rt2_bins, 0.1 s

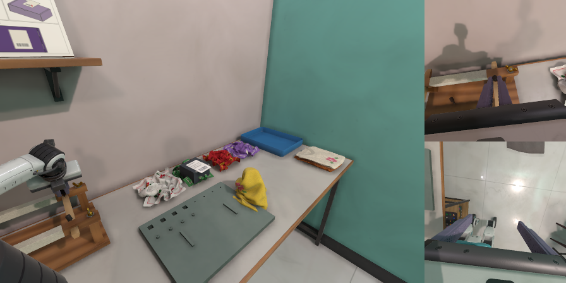R 416 -145 416, 0 0 -100, 0 -100 0, 128. L 104 861 156, 0 61 -80, 100 0 0, 13. Base. Head 49 24. Camera 131 69 613, 60 69 -41, 75 -66 0

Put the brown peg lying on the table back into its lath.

0 128 128 128 128 128 128 0 128 128 126 128 128 128 255 128 128 128 128 128
